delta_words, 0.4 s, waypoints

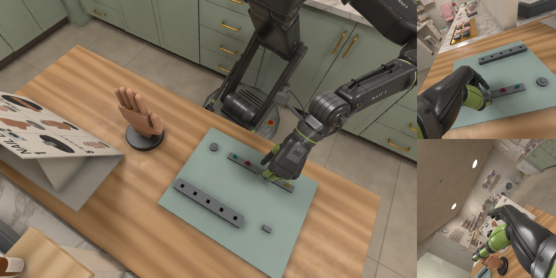R -348 302 730, 45 -17 -88, -89 -5 -45, 96, tips 15 -12 123, 21 106 124, 4 106 125, -13 107 122, -28 104 102. L 155 598 243, -32 94 13, 39 0 92, 9, tips 15 -29 124, 15 -63 126, 6 -43 74, -10 -40 66, -21 -39 59. Base. Camera 643, 1 87 48, 100 -1 0

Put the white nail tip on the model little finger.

R right 0 tipaway 0 L right 1 down 2 near 1 tipaway 0 close 8t501494498i502507498m500500496r500500496l500500497 B500500500
